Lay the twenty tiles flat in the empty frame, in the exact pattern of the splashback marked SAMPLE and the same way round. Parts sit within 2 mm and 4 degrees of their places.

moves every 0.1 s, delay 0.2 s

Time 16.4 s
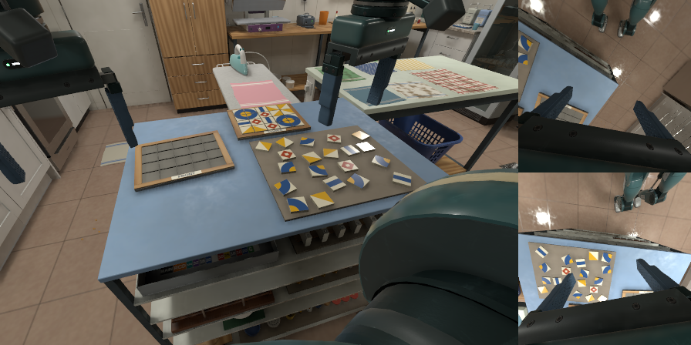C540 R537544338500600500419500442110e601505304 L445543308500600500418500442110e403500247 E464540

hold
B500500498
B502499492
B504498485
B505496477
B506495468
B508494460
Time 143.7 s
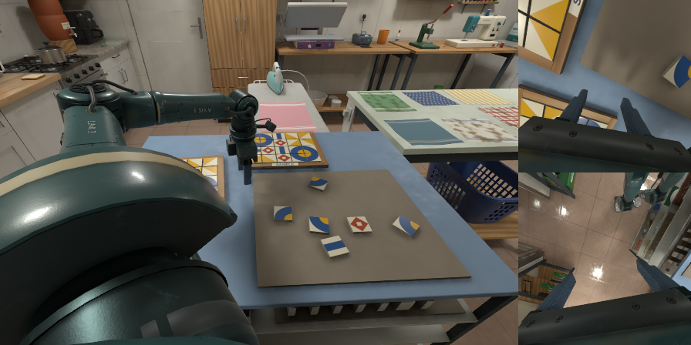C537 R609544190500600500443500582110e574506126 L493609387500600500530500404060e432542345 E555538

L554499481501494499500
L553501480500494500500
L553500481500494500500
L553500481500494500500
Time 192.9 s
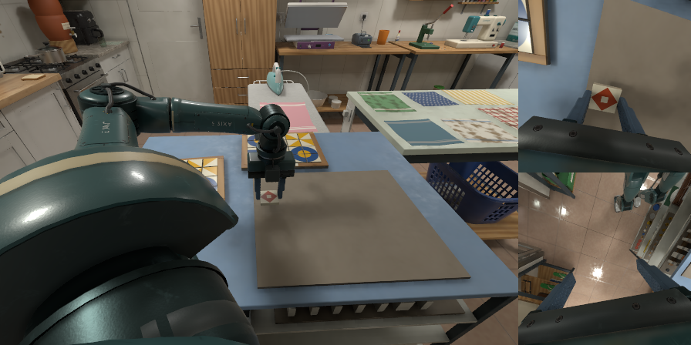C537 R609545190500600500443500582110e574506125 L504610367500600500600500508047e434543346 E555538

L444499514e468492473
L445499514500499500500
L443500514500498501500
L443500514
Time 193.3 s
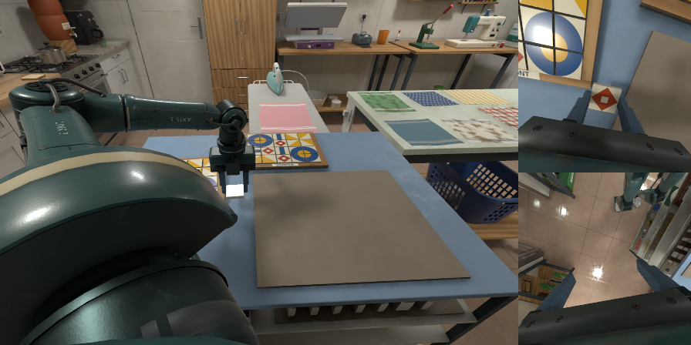C537 R609545190500600500443500582110e574506125 L481610373500600500600500509047e419538335 E555538

L444500514500499500500
L445500513500499500500e485497480
L445500513500498500500
L444501513
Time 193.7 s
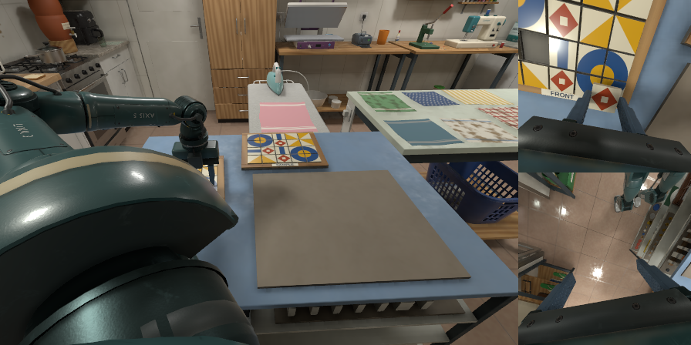C537 R609545190500600500443500582110e574506125 L457610379500600500599500511047e410534325 E555538

L446503512
L451506511500499500500
L464509508
L478511505e499504498
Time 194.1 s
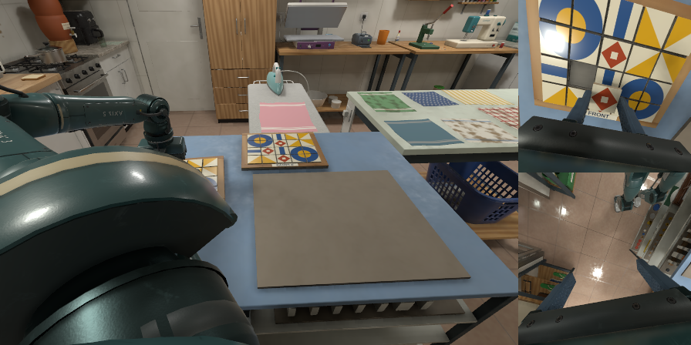C537 R609545190500600500443500582110e574506125 L434611384500600500599500513047e406533319 E555538

L490508502501500501500e499505499
hold
hold
hold
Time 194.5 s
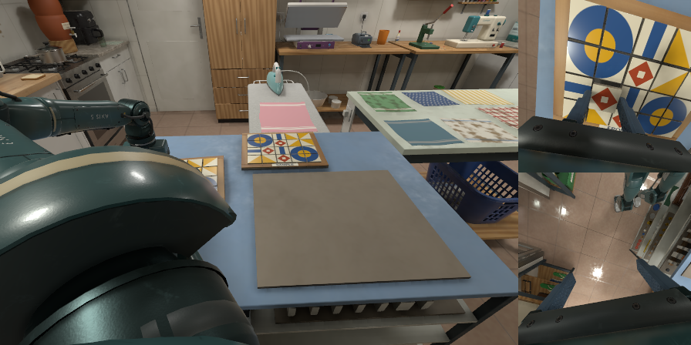C537 R609545190500600500443500582110e574506125 L423614387500600500599500513047e405534318 E555538

L500504501
L500508502
L501508502
L501505501
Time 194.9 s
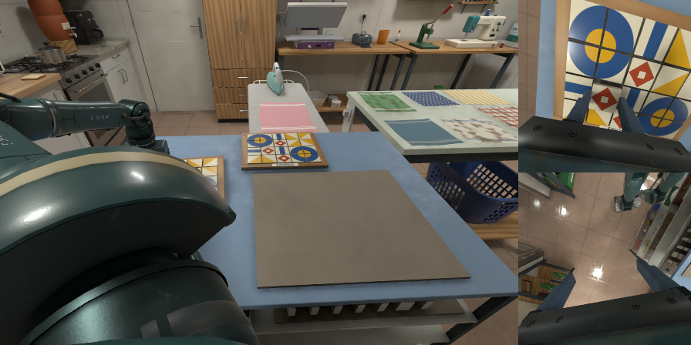C537 R609545190500600500443500582110e574506125 L423615387500600501599500514047e405535318 E555538

L500503500
L500502499
hold
hold
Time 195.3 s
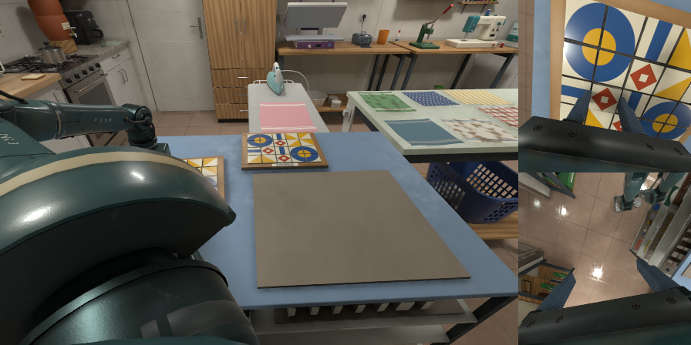C537 R609545190500600500443500582110e574506125 L423617387500600501599500513047e406535320 E555538

hold
L500501500500501500510
L500501500500501500506
hold
hold
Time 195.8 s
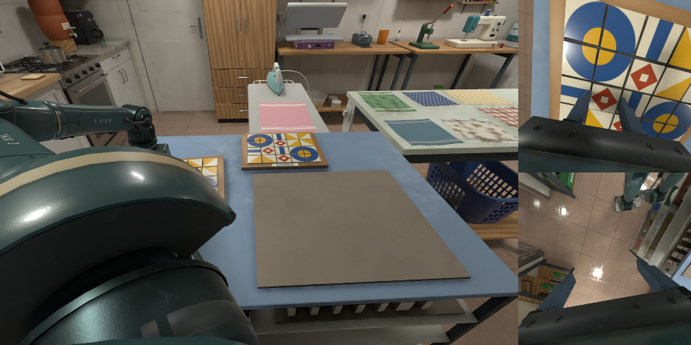C537 R609545190500600500443500582110e574506125 L423618387500600501599500513048e406535320 E555538

L501496500499500500507
L501487500
L504475500500501500500
L512463500500502500500
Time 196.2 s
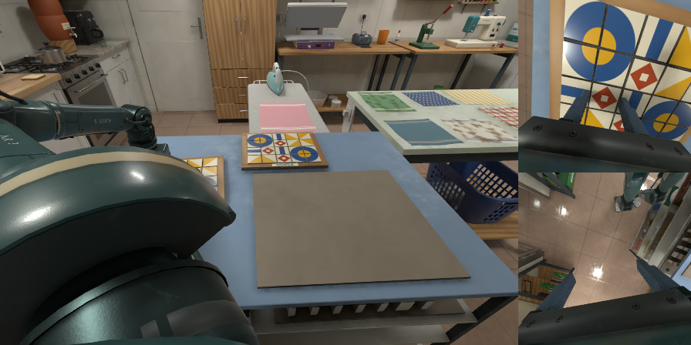C537 R609545190500600500443500582110e574506125 L423617387500600500599500513055e406535319 E555538

L523459499500504500500e499496498
L535464498500506500500
L545474497500508500500
L552486497500509500500
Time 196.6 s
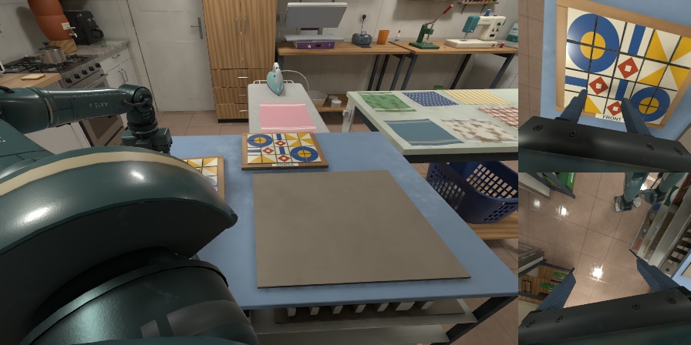C537 R609545190500600500443500582110e574506126 L428603387500600500600500510060e405532318 E555538

L555494497500510500500
L556499496499510500500
L556500496499510500500
L556501497500510500500
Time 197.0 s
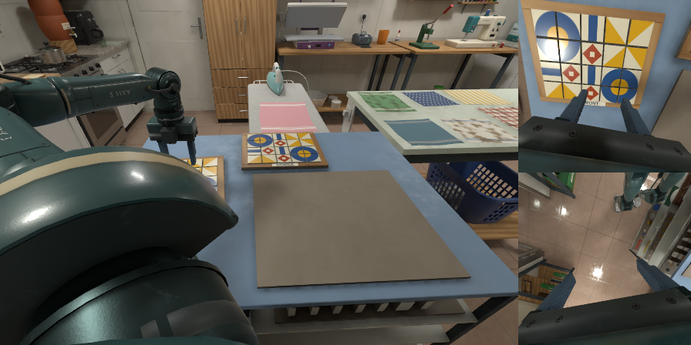C537 R609545190500600500443500582110e574506126 L449596386500600501600500497060e408532323 E555538

L555501497500509500500
L555500496500509499500
L557500496500510499500
L556500496500510500500
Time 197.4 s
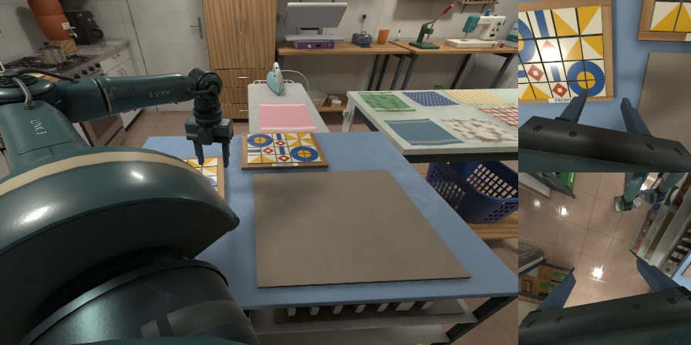C537 R609545190500600500443500582110e574506125 L472596384499600500599501483060e417535334 E555538

L556500497500510500500
L555500497500510500500
L553501497500510499500
L552500497500509499500e541507518
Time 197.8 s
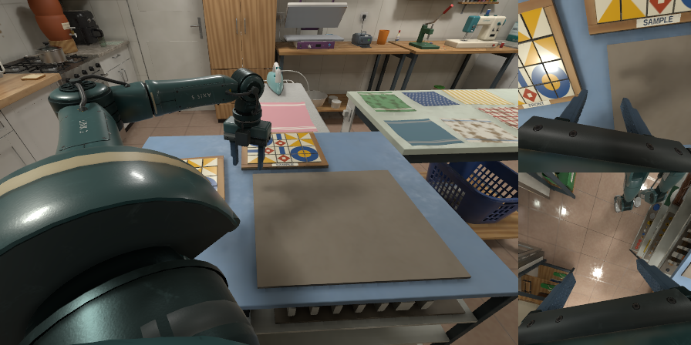C537 R609545190500600500443500582110e574506125 L496596382500600500595501469060e431541345 E555538

L544500497500508500500
L534499498501506500500
L520501498
L508500499500501499500
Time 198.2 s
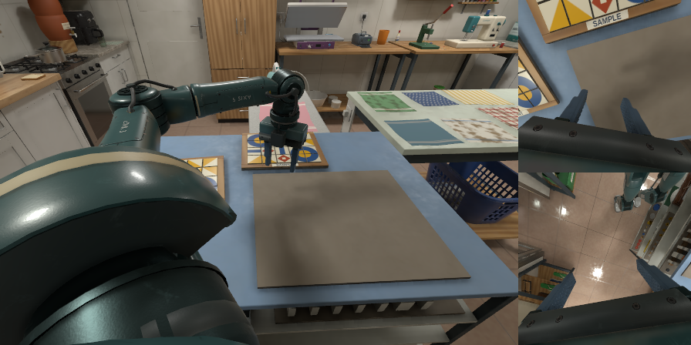C537 R609545190500600500443500582110e574506125 L517596381500600500590500457060e448545352 E555538

hold
hold
hold
hold
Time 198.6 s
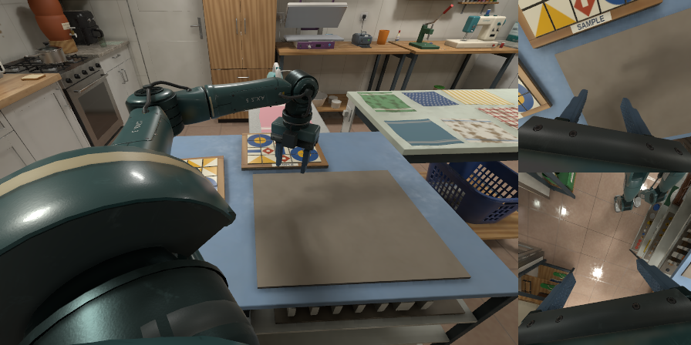C537 R609545190500600500443500582110e574506125 L522596381500600500589500454060e452546353 E555538

hold
hold
hold
hold
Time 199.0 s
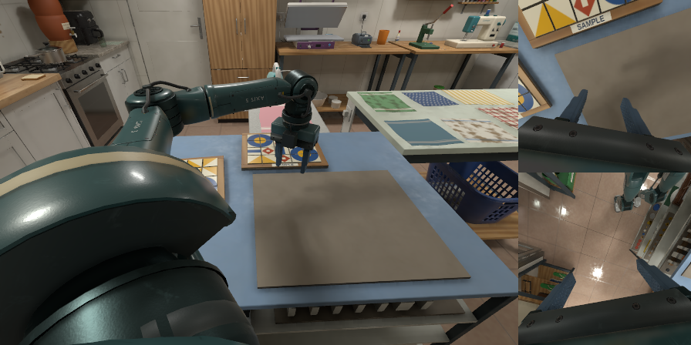C537 R609545190500600500443500582110e574506125 L522596380500600500589500454060e452546353 E555538

hold
hold
hold
hold
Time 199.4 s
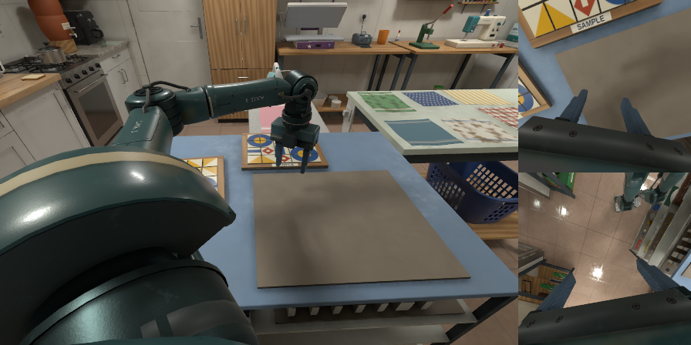C537 R609545190500600500443500582110e574506125 L522596380500600500589500454060e452546353 E555538

done
